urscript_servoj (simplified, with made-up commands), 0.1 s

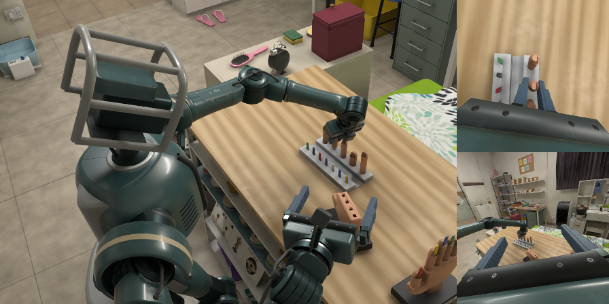R joints 50 85 -23 125 -40 34 -41, 411 -196 1241, 50 86 -7, 86 -49 13, 110. L joints 84 35 -101 52 -108 92 127, 571 414 846, -13 45 -88, 96 28 1, 18. Torso joints 362. Base. Camera 242 -760 1878, -1 75 -66, 99 -7 -10
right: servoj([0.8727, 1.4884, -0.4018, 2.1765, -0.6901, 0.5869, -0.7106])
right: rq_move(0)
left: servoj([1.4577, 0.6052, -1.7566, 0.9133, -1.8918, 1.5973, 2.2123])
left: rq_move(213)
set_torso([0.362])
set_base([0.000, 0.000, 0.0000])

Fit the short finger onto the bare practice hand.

right: servoj([0.8709, 1.4907, -0.4008, 2.1772, -0.6863, 0.5859, -0.7138])
left: servoj([1.5000, 0.6207, -1.7489, 0.9503, -1.8864, 1.6450, 2.2132])
left: rq_move(255)
set_base([0.000, 0.000, -0.0001])
